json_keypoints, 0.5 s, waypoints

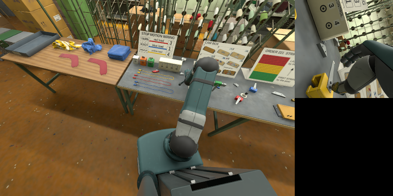R 672 -363 55, 32 -55 -78, 91 -6 41, 52, tips 11 14 124, 22 82 125, 4 82 125. Base. Camera 9 162 758, 55 -9 -83, -16 -99 0
{"arm": {"points": [633.6, -297.9, 148.2, 638.8, -361.3, 40.2, 704.6, -365.4, 70.0], "thumb": [11.5, 14.3, 124.2], "index": [21.6, 81.8, 125.5], "middle": [3.9, 81.5, 125.4]}, "base": [0.0, 0.0, 0.000]}

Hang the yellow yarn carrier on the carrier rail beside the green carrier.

{"arm": {"points": [626.0, -250.5, 144.3, 631.8, -312.5, 34.0, 705.1, -313.0, 67.7], "thumb": [23.2, 5.8, 124.0], "index": [21.5, 81.7, 125.5], "middle": [4.0, 80.8, 125.0]}, "base": [0.0, 0.0, 0.001]}
